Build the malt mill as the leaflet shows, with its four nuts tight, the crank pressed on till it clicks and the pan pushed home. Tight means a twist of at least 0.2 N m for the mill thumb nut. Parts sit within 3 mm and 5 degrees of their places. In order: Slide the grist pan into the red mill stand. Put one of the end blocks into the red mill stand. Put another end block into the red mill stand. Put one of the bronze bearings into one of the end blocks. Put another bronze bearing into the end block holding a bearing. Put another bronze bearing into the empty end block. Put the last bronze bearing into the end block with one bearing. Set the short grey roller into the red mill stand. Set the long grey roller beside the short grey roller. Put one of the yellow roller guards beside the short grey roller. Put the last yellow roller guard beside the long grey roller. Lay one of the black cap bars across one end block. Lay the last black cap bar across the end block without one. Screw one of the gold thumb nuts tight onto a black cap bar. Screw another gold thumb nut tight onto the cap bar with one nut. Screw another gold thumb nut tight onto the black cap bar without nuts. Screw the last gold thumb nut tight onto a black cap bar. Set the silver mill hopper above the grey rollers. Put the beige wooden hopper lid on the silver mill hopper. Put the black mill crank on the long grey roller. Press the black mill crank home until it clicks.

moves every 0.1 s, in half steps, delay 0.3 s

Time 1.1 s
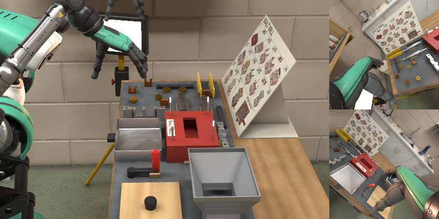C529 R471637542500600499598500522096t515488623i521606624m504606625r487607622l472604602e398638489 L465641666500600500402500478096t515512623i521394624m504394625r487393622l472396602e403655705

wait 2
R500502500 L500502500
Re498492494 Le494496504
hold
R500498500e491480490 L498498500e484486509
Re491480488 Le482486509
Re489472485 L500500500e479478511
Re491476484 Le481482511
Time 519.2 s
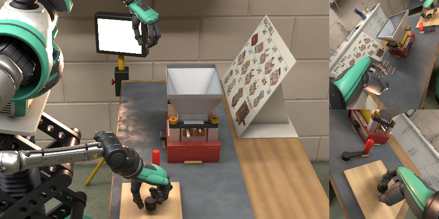C529 R490705503499600499585501553033t515523624i524570625m507570625r490540566l479539560e394642458 L483657647500600500416500554020t515471624i523435625m506436625r490459566l479461559e395615710

Rt500503501i499500500m500502500
Rt500502500i499498499m500497499
Rt501509498i499494498m499493498r500500498l500501498
Rt501516495i499489497m499490497r500500497l500500497
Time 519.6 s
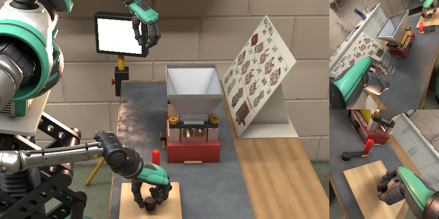C529 R490705503499600499585501553027t515526624i524566626m507570626r490540566l479539560e394642458 L483657647500600500416500554020t515471624i523435625m506436625r490459566l479461559e395615710

Rt501515496i499490498m500492498r500500497l501500497
Rr500500497l501500497
Rt501515496m500493498r500500497
Rr500500497l500500498
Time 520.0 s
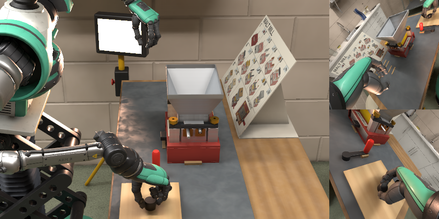C529 R490705503499600499585501553023t515527624i524565625m506567625r490540564l479539558e394642458 L483657647500600500416500554020t515471624i523435625m506436625r490459566l479461559e395615710

Rr500500497l500500498
hold
Rr500501497l500501498
hold
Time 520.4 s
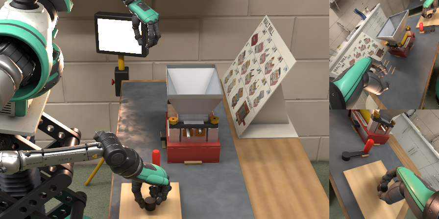C529 R490705503499600499585501553023t515527624i524564626m506567625r490540560l479539555e394642458 L483657647500600500416500554020t515471624i523435625m506436625r490459566l479461559e395615710

hold
Rr500501499l500501499
hold
R500498500
R500492500r499501499l500501499
R500482500
R500458500
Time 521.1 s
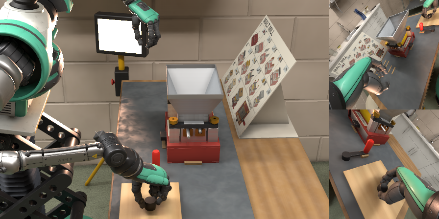C529 R490705503499600499585501553023t515527624i524564626m506567625r490541557l478541552e394642458 L483657647500600500416500554020t515471624i523435625m506436625r490459566l479461559e395615710

R500434500
R500410502t501518495i499490497m500492497r500501500
R500396502t502520494i499489497m500491497
R500386504502500500500t502522493i498488496m499490496e510494497
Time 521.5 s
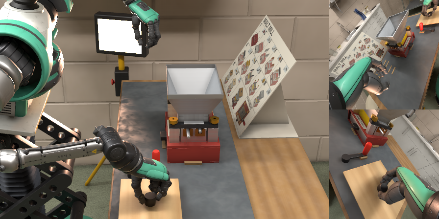C529 R490700503499600499585501553023t515527624i524564626m506567625r490542556l478542551e393643458 L483657647500600500416500554020t515471624i523435625m506436625r490459566l479461559e395615710

R502384506e522488494
R505386516e535476488
R510390529
R515394543
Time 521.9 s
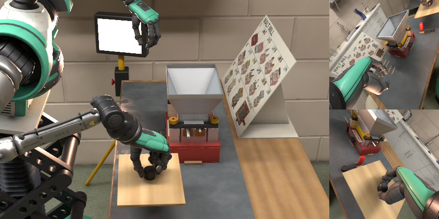C529 R490679503500600500585500553023t514527624i524564625m506567625r490543556l478542551e393643458 L483657647500600500416500554020t515471624i523435625m506436625r490459566l479461559e395615710

R520400555500500500500
R525412570
R529424580
R530438590
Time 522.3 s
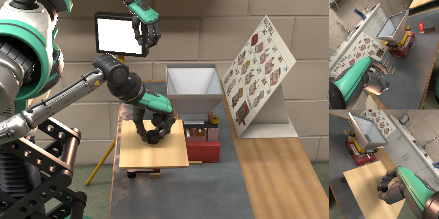C529 R492657509499600499585501553023t514527624i524564625m506566625r490543556l478542551e403637455 L483657647500600500416500554020t515471624i523435625m506436625r490459566l479461559e395615710

R534450596
R535464603e580412535
R537474605502500498500e577418545
R537486609e577428553
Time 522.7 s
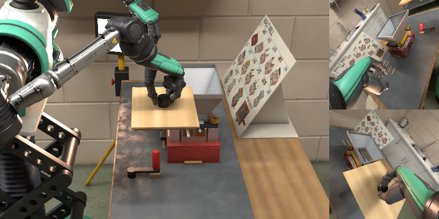C529 R499643526499600499585501553023t514527624i524564625m506566625r490543556l478542551e418619455 L483657647500600500416500554020t515471624i523435625m506436625r490459566l479461559e395615710

R537494607
R537504609
R537512607
R537520603
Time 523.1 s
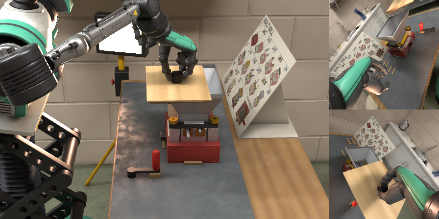C529 R507638547499600499585501553023t514527624i524564625m505566625r490543556l478542551e435601464 L483657647500600500416500554020t515471624i523435625m506436625r490459566l479461559e395615710

R536528597e563480576
R529532578502500496500
R520534554
R510524525
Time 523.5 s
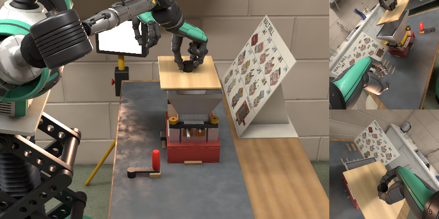C529 R515642568499600499585502553023t514527624i524564625m505566625r490543556l478542551e450590480 L483657647500600500416500554020t515471624i523435625m506436625r490459566l479461559e395615710

R504514506
hold
R500502498
hold
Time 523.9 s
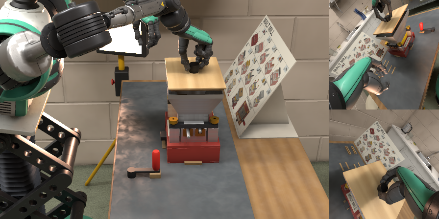C529 R519648578500600500585500553023t514527624i524564625m505566625r490543556l478542551e459589490 L483657647500600500416500554020t515471624i523435625m506436625r490459566l479461559e395615710

hold
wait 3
R500500504500502500500
R499502508
R500506506500502500500
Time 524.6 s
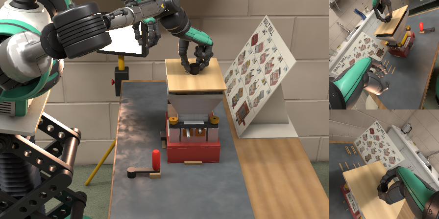C529 R519648578500600500585500553023t514527624i524564625m505566625r490543556l478542551e459589490 L483657647500600500416500554020t515471624i523435625m506436625r490459566l479461559e395615710

R500508502
R500508500
R502504500
R500502502
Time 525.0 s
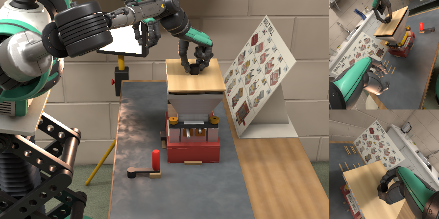C529 R519649579500600500586500552023t514527624i524564625m505566625r490543556l478542551e459589491 L483657647500600500416500554020t515471624i523435625m506436625r490459566l479461559e395615710

R496502504
R494502502
R494500498
R500500494
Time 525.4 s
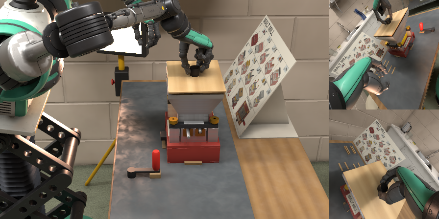C529 R519651579500600500586500552023t514527624i524564625m505566625r490543556l478542551e460589491 L483657647500600500416500554020t515471624i523435625m506436625r490459566l479461559e395615710

R502500494
R504500498
R506500500
R502502500
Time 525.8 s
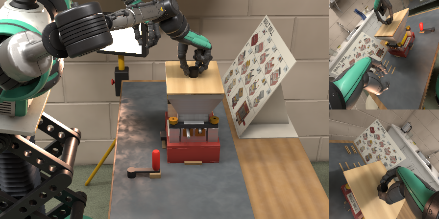C529 R519651579500600500585500552023t515527624i524564625m505566625r490543556l478542551e460589490 L483657647500600500416500554020t515471624i523435625m506436625r490459566l479461559e395615710

R498504500
R496504500i498488496m501491497
R500502498
R500504498
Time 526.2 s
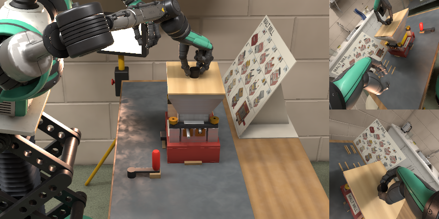C529 R519652579500600500586500552023t515527624i524564625m505566625r490543556l478542551e460589491 L483657647500600500416500554020t515471624i523435625m506436625r490459566l479461559e395615710

hold
hold
R500502500
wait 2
R500504500t501511497i499494498m500495499
Rt500501500i500499500m500499500
Rt500499500i500501500m500501500
Rt500499500i500502500m500502500
Rt500498500i500502500m500502500
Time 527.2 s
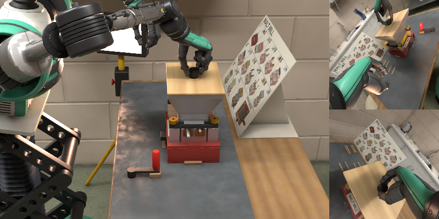C529 R519652579500600500586500552024t515527624i524564625m507567625r490543556l478542551e460589491 L483657647500600500416500554020t515471624i523435625m506436625r490459566l479461559e395615710

Rt500498500i500503500m500503500
Rt500492500i500509500m500508500r500498503l501498502
Ri500509500m500507500r500497504l500499503
Rr500498506l501498506
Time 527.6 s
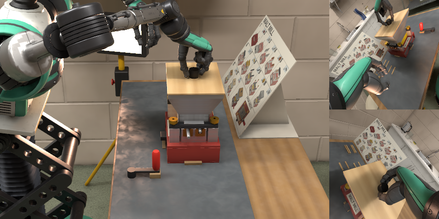C529 R519653579500600500586500552028t515525624i524567626m507569625r490543556l478542551e460589491 L483657647500600500416500554020t515471624i523435625m506436625r490459566l479461559e395615710

Rl500500504
Rl500500502
Rr500500502l500500502
Rr500500502
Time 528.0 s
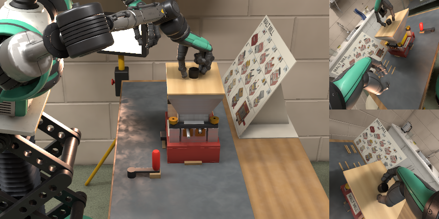C529 R519653579500600500586500552044t514517624i524576626m507576626r490540561l478540556e460589491 L483657647500600500416500554020t515471624i523435625m506436625r490459566l479461559e395615710

Rr500500502
Rr500500502l500500501
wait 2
R500492500
R498482498l501499501
R494466494500498500500
R489458485500496500500
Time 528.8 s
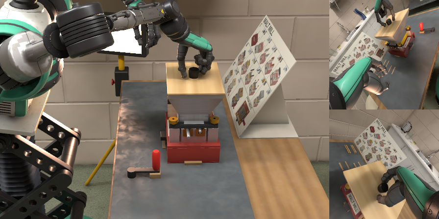C529 R519653579500600500586500552044t515517624i524576626m507577626r490540566l478540559e460589491 L483657647500600500416500554020t515471624i523435625m506436625r490459566l479461559e395615710

R474460466500488498500
R458470445500482498500t500502500i500498500m499498500
R445478430500476500500t501505499i500497499m499497499
R439480422498474500500t500502500i500498500m500498500e441542418
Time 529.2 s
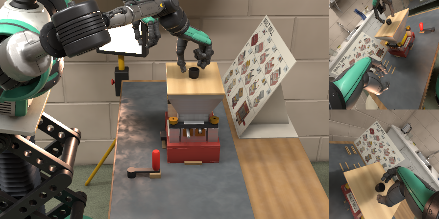C529 R518647578500600500585500553044t515517624i524576626m507577626r490540566l479539560e458588489 L483657647500600500416500554020t515471624i523435625m506436625r490459566l479461559e395615710

R439484422498472500500e437552420
R443486426498474500500
R456490445498480500500
R470492464498488500500
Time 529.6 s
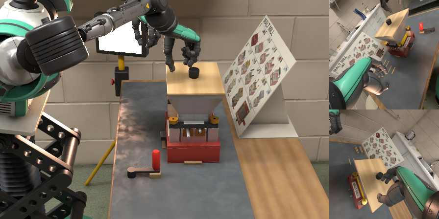C529 R508642565502600500576498565039t515520624i524574625m506574625r490540566l479539560e447593475 L483657647500600500416500554020t515471624i523435625m506436625r490459566l479461559e395615710

R485496483498494502500
hold
hold
hold
